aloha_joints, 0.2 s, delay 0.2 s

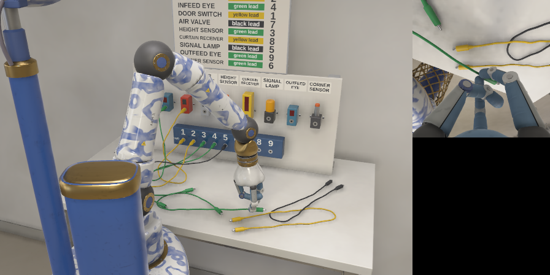R joints 27 15 -35 127 6 37 44, 233 -317 70, -3 -9 -100, -32 -94 10, 12, tips 0 27 100, 8 0 142, -8 0 142. Torso joints 510. Base. Camera -829 -208 781, 91 2 -41, 1 -100 -2
[0.464, 0.253, -0.610, 2.221, 0.112, 0.651, 0.762, 0.09, 0.000, 0.027, 0.100, 0.008, 0.000, 0.142, -0.008, 0.000, 0.142, 0.510, 0.000, 0.000, 0.000]

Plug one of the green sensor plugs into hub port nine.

[0.462, 0.252, -0.611, 2.222, 0.111, 0.651, 0.763, 0.09, 0.000, 0.028, 0.100, -0.008, -0.001, 0.132, 0.007, -0.001, 0.133, 0.510, -0.023, -0.066, 0.002]
